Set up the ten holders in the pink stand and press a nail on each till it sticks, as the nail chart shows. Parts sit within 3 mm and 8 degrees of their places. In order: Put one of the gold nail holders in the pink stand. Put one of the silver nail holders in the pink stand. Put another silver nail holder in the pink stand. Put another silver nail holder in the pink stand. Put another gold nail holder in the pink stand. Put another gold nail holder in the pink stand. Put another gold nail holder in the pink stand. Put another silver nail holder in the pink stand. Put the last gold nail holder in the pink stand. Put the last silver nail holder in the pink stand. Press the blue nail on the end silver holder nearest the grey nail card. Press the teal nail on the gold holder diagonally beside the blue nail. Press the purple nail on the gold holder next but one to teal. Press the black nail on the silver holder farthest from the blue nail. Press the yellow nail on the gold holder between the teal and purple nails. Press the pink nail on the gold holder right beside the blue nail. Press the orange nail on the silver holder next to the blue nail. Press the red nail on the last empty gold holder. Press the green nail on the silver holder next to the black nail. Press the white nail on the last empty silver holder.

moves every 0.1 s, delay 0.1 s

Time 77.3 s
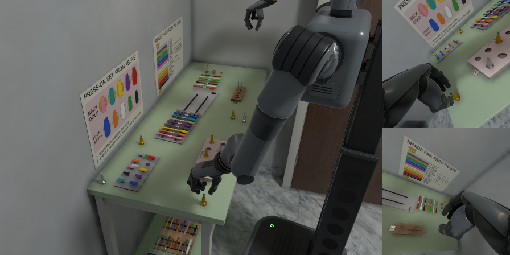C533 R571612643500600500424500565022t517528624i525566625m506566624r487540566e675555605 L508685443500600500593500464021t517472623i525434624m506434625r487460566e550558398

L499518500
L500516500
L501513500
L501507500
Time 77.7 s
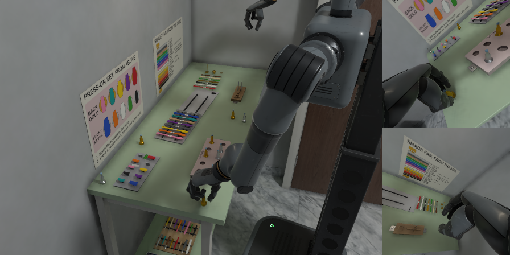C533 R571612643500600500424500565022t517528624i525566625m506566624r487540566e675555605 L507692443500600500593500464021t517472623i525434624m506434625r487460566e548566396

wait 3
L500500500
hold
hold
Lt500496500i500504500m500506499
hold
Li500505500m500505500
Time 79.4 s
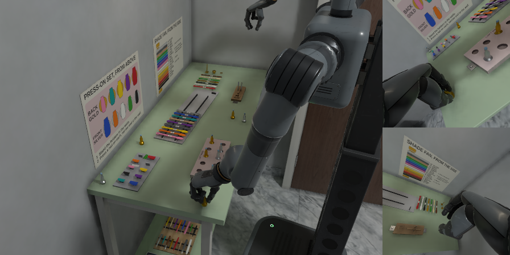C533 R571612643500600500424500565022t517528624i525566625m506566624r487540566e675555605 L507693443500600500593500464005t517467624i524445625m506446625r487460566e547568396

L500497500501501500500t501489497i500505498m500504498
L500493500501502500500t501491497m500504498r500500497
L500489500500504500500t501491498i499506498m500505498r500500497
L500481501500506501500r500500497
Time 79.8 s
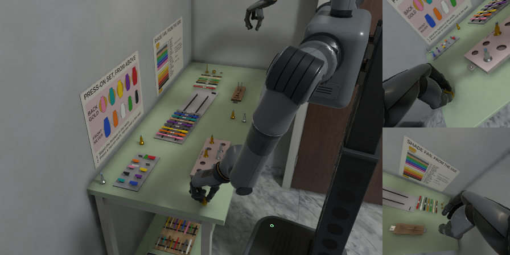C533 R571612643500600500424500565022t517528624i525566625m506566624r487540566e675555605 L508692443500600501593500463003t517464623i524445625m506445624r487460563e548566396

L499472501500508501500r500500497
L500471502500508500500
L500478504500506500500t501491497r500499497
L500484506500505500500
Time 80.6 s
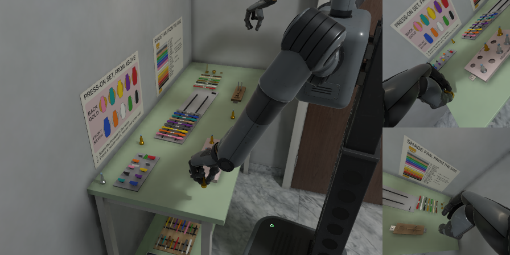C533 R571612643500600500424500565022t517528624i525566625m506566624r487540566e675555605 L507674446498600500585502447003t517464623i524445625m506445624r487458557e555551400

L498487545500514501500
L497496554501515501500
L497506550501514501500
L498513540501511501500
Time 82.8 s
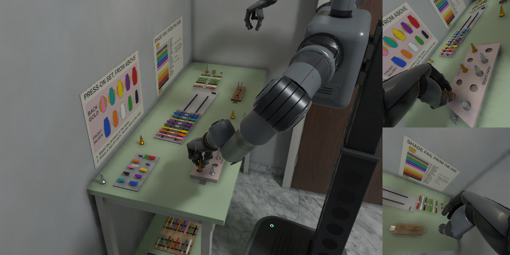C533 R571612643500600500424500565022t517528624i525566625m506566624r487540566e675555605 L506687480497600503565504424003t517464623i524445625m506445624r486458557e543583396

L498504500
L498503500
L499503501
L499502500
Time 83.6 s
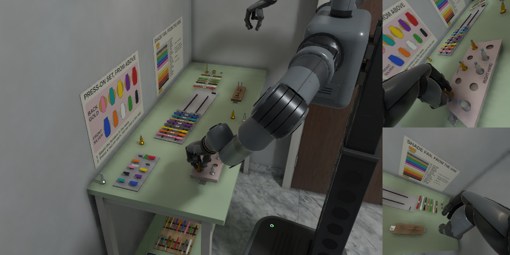C533 R571612643500600500424500565022t517528624i525566625m506566624r487540566e675555605 L505691481497600503565504424003t517464623i524445625m506445624r486458557e543587396

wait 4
Lt501495499i500503499m500502499
Lt499500500i500501500m500501500
Lt500501500i500499500m500499500
Lt500501500i500498500m500498500
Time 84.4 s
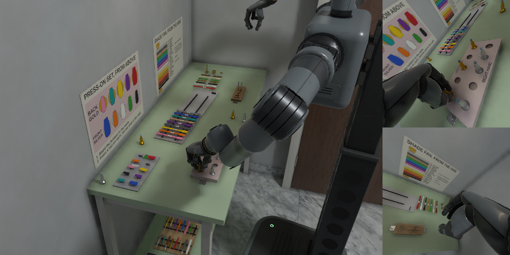C533 R571612643500600500424500565022t517528624i525566625m506566624r487540566e675555605 L505691481497600503565504424004t517465623i524445625m506445625r486458557e543587396

Lt500502500i500497500m500497500
Lt500503500i500497500m500497500
Lt500508500i501491500m500490500r500501504
Lt500506500m500492500r500501505
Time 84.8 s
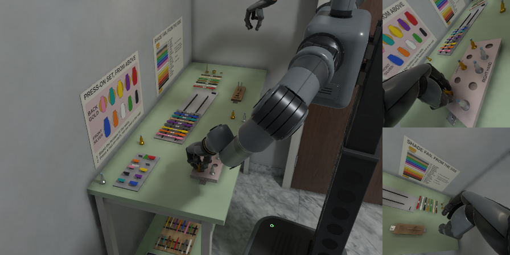C533 R571612643500600500424500565022t517528624i525566625m506566624r487540566e675555605 L505691481497600503565504424009t517468624i525442625m506442625r486458557e543587396

Lt500503500r500501505
Lr500501505
L500495500r500501505
L500485500500501500500
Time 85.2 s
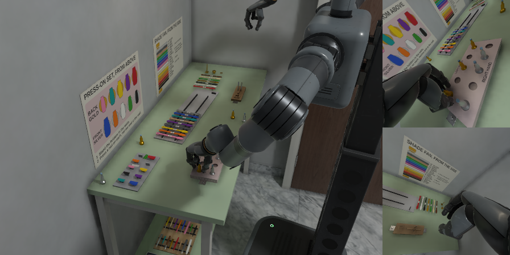C533 R571612643500600500424500565022t517528624i525566625m506566624r487540566e675555605 L505691481497600503565504424022t517473624i525434625m506434625r487459563e543587396

L499476500
L499472501499501500500
L498471504
L494473509500501500500
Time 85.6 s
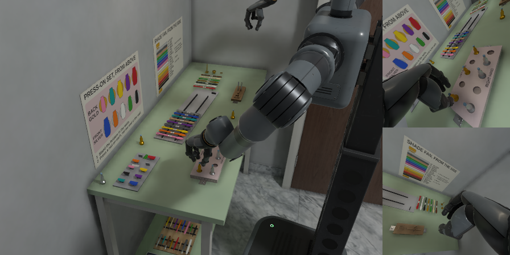C533 R571612643500600500424500565022t517528624i525566625m506566624r487540566e675555605 L505682481497600502564504423022t517473624i525434625m506434625r487460567e543578396

L489476515500502500500
L485480522
L481485531500501500500
L475490541500502500500
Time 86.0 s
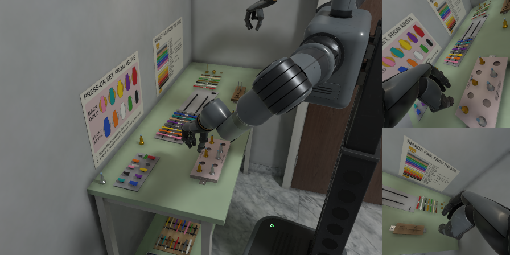C533 R571612643500600500424500565022t517528624i525566625m506566624r487540566e675555605 L500672487497600502562504422022t517473624i525434625m506434625r487460567e542574398

L471494549499502499500
L470498554499502499500
L473499558500503500500
L477500561500503501500
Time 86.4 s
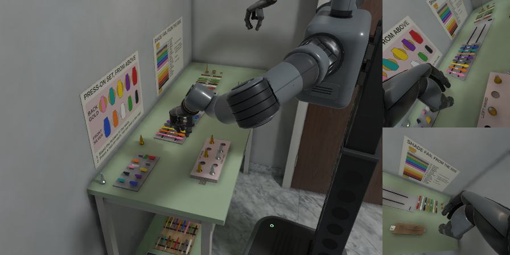C533 R571612643500600500424500565022t517528624i525566625m506566624r487540566e675555605 L489669508499600501560502420022t517473624i525434625m506434625r487460567e528589407

L485500562500502501500
L496499564500502501500e475525550
L508499563500502500500e480521551
L521500559500502500500e486519548
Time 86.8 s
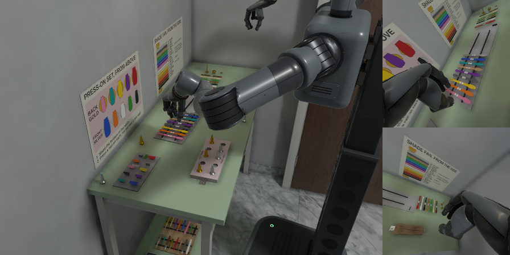C533 R571612643500600500424500566022t517528624i525566625m506566624r487540566e675555605 L482668535499600501556501417022t517473624i525434625m506434625r487460567e515602428

L533500553e492519543
L543500546501502501500
L551500538
L556499532500502500500
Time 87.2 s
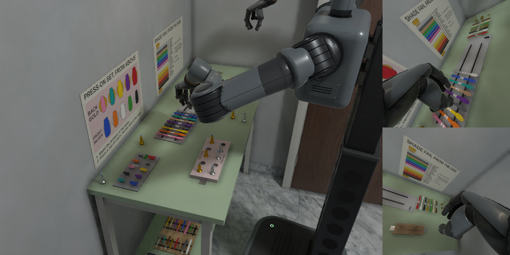C533 R571612643500600500424500566022t517528624i525566625m506566624r487540566e675555605 L496669559499600501554501416022t517473624i525434625m506434625r487460567e511610447

L559499527500503500500
L560500523500503500500e505513530
L558502519500502499500
L553505516500502499500
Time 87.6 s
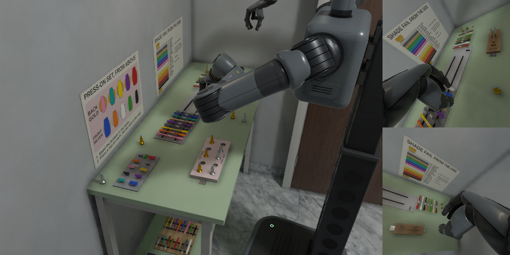C533 R571612643500600500424500565022t517528624i525566625m506566624r487540566e675555605 L521669571499600500551501414022t517473624i525434625m506434625r487460567e513617461

L544509513
L533511510500501500500
L523515507
L516519504
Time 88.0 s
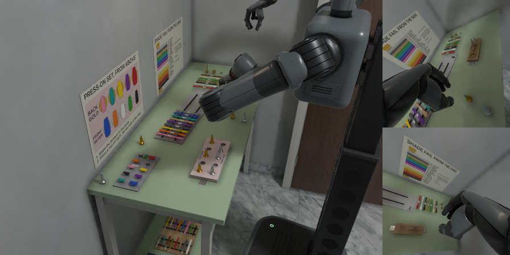C533 R571612643500600500424500565022t517528624i525566625m506566624r487540566e675555605 L541672577500600500549500413022t517473624i525434625m506434625r487460567e518624471

L509521502e506507504
L504520500
L501514500
hold
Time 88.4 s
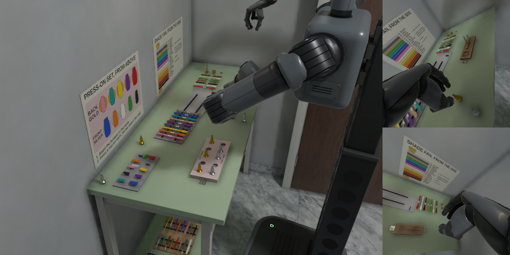C533 R571612643500600500424500565022t517528624i525566625m506566624r487540566e675555605 L546681578500600500549500413022t517473624i525434625m506434625r487460567e521627473

L499501500
hold
hold
hold
L500508500
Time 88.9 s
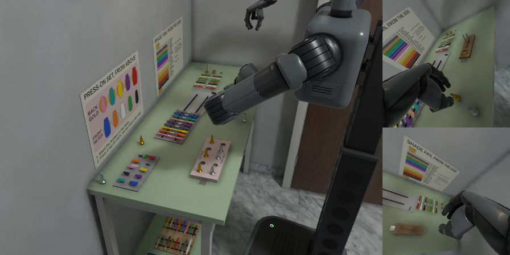C533 R571612643500600500424500565022t517528624i525566625m506566624r487540566e675555605 L546682578500600500549500413022t517473624i525434625m506434625r487460567e521628473

L500516500
L500519500
L500518500
L500516500
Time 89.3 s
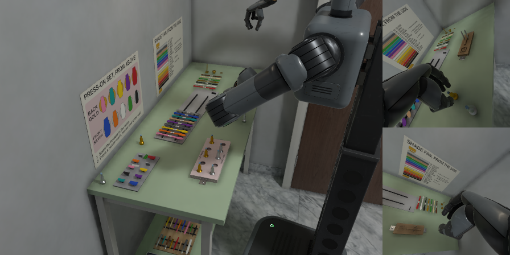C533 R571612643500600500424500565022t517528624i525566625m506566624r487540566e675555605 L546688579500600500549500413022t517473624i525434625m506434625r487460567e523630473

L500513500
L500507500
hold
hold
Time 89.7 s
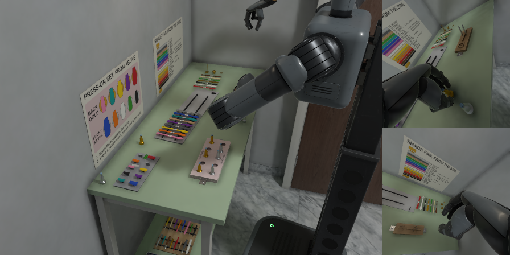C533 R571612643500600500424500565022t517528624i525566625m506566624r487540566e675555605 L546693579500600500549500413022t517473624i525434625m506434625r487460567e525632473

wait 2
Lt500495500i499506500m500505500
hold
Lt500495500i499506500m500505500
Lt500496500i499507500m500505500
Lt500496500i499507500m500505500
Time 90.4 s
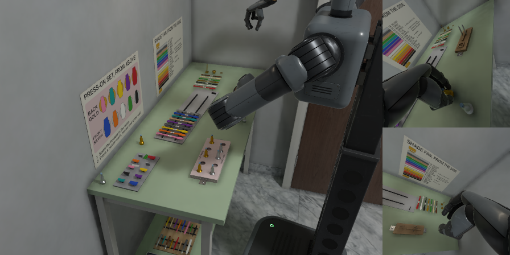C533 R571612643500600500424500565022t517528624i525566625m506566624r487540566e675555605 L546693579500600500549500413012t517468624i525439625m506439625r487460567e525632473

Lt500496500i499507499m500505500
Lt501500500i500503499m500505500
Lt500499499i500503499m500501499
Lt501494498i500504499m500501499
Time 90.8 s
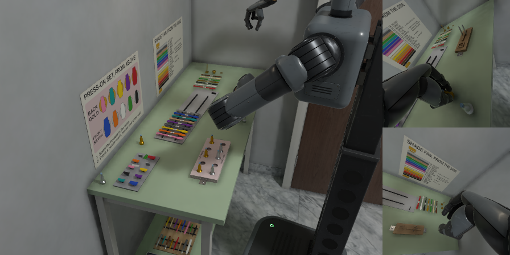C533 R571612643500600500424500565022t517528624i525566625m506566624r487540566e675555605 L545693579500600500549500413005t516466624i524445625m506444625r487460567e525632473

Lt501489497i500505498m500502498r500500497
Lt501490498
Lr500500497
L500499500i500505499m500504499r500500497
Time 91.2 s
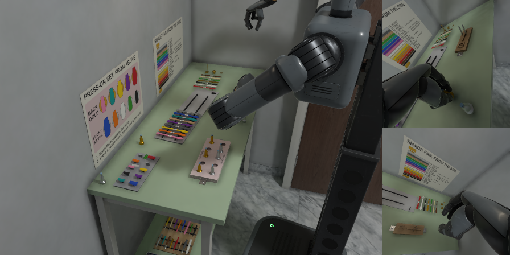C533 R571612643500600500424500565022t517528624i525566625m506566624r487540566e675555605 L545693579500600500549500413003t516465623i524446625m506444624r487460564e525632473

L500497500m500504498r500500497
L500492500r500500497e496494501
L500486500i500506498r500500497
L499478500
